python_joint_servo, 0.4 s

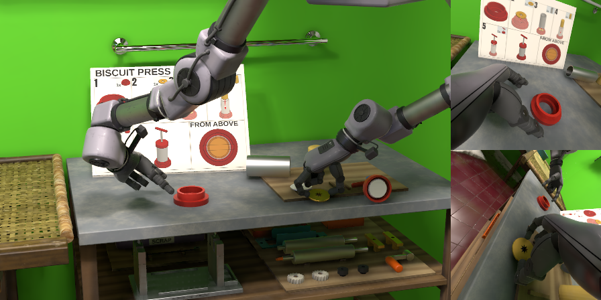R joints -42 16 99 -128 21 109, 201 -215 772, 16 -15 -98, 78 62 3, 28, tips 16 17 109, 24 76 110, 5 44 66, -12 41 59, -27 38 53. L joints 30 -7 41 53 -70 -36, 492 3 811, -47 -56 -68, -79 62 4, 94, tips 15 9 124, 25 -98 127, 5 -102 125, -11 -40 66, -27 -38 60. Torso joints 570. Base. Camera -571 1296 1349, 55 -79 -27, -83 -56 -1
right.servo_j([-0.741, 0.280, 1.725, -2.241, 0.374, 1.909])
right.gripper.move(0.028)
right.move_thumb(0.016, 0.017, 0.109)
right.move_index(0.024, 0.076, 0.110)
right.move_middle(0.005, 0.044, 0.066)
right.move_ring(-0.012, 0.041, 0.059)
right.move_little(-0.027, 0.038, 0.053)
left.servo_j([0.530, -0.120, 0.715, 0.925, -1.219, -0.636])
left.gripper.move(0.094)
left.move_thumb(0.015, 0.009, 0.124)
left.move_index(0.025, -0.098, 0.127)
left.move_middle(0.005, -0.102, 0.125)
left.move_ring(-0.011, -0.040, 0.066)
left.move_little(-0.027, -0.038, 0.060)
torso.move(0.570)
base.move(0.000, 0.000, 0.000)

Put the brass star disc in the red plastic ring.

right.servo_j([-0.767, 0.321, 1.814, -2.343, 0.406, 2.063])
right.gripper.move(0.013)
right.move_thumb(0.016, 0.025, 0.108)
right.move_index(0.023, 0.068, 0.108)
right.move_middle(0.005, 0.045, 0.065)
right.move_ring(-0.012, 0.042, 0.057)
right.move_little(-0.027, 0.040, 0.051)
left.servo_j([0.530, -0.120, 0.716, 0.925, -1.220, -0.636])
left.move_index(0.026, -0.102, 0.125)
left.move_ring(-0.011, -0.040, 0.067)
